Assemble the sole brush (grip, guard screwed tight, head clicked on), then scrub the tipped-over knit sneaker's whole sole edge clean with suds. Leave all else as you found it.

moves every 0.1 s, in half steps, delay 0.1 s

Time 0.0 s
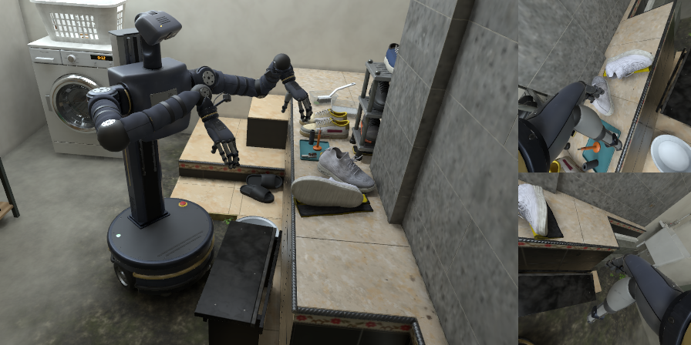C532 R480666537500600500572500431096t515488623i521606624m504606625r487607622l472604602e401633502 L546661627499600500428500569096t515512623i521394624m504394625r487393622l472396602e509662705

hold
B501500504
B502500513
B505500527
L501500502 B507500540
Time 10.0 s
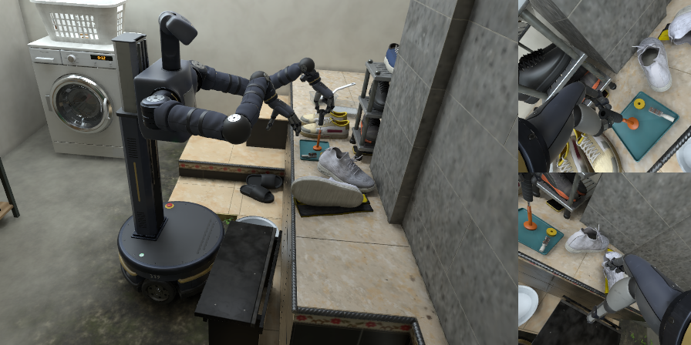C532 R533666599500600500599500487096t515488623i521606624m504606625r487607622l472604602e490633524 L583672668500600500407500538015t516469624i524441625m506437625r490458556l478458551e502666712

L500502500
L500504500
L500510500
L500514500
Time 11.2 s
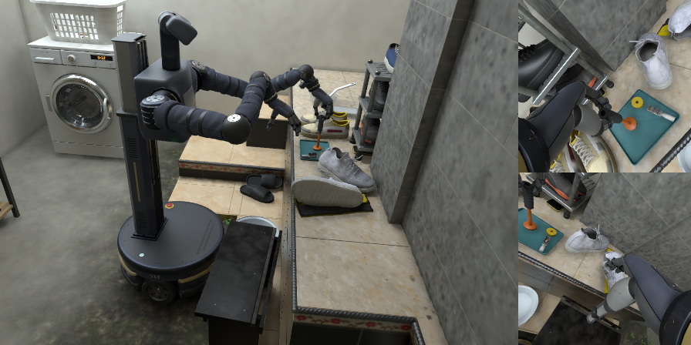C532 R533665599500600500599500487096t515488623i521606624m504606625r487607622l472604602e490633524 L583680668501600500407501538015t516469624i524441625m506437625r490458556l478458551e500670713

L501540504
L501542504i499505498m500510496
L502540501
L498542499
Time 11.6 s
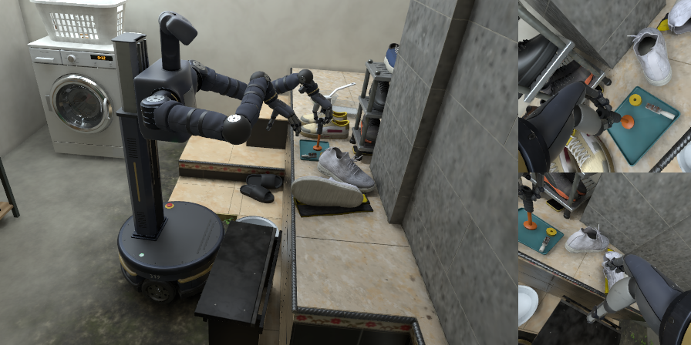C532 R533666599500600500599500487096t515488623i521606624m504606625r487607622l472604602e490633524 L583687668500600500407500538013t515469624i524444625m505436625r490457556l478458551e498673713

L498552499m500512495
L500558500
L500548500
L500532500
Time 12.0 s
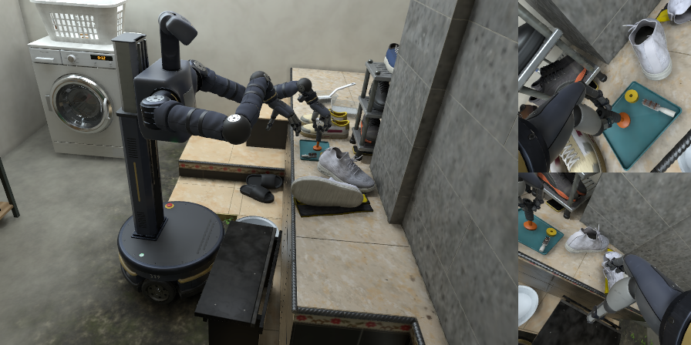C532 R533666599500600500599500487096t515488623i521606624m504606625r487607622l472604602e490633524 L583697668500600500407500538014t515468624i524443624m506436625r490457556l478458551e496678714

L498518499
L498510499
L500504500
hold
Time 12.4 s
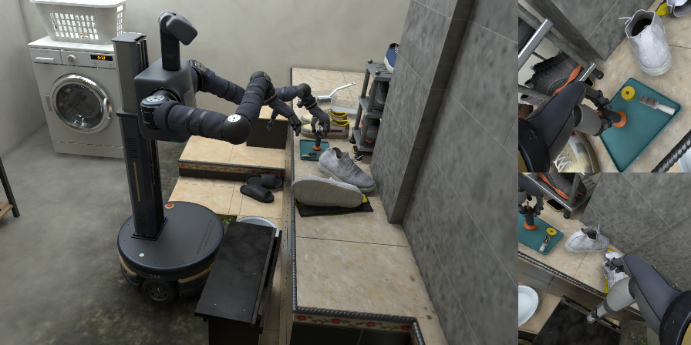C532 R533666599500600500599500487096t515488623i521606624m504606625r487607622l472604602e490633524 L583703668500600500407500538014t515468624i524443624m506436625r490457556l478458551e494680714

hold
Lt500487496i499504499m500509496
Lt500495499i500501500m500503499
Lt500501500i500499500m500499500
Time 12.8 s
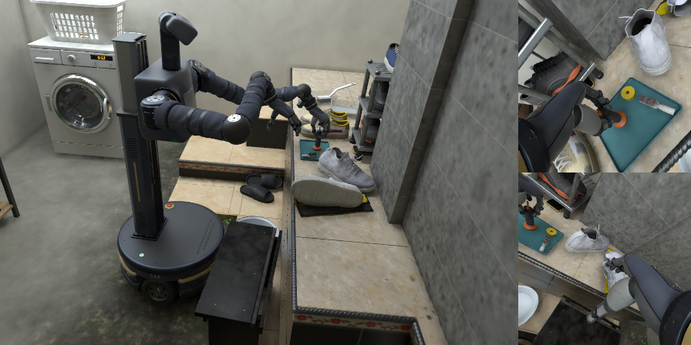C532 R533666599500600500599500487096t515488623i521606624m504606625r487607622l472604602e490633524 L583703668500600500407500537014t516468624i524443625m506436625r490457556l478458551e494680714

Lt500502500i500498500m500498500
Lt500503500i500497500m500497500
Lt500504500i500496500m500497500
Lt500503500
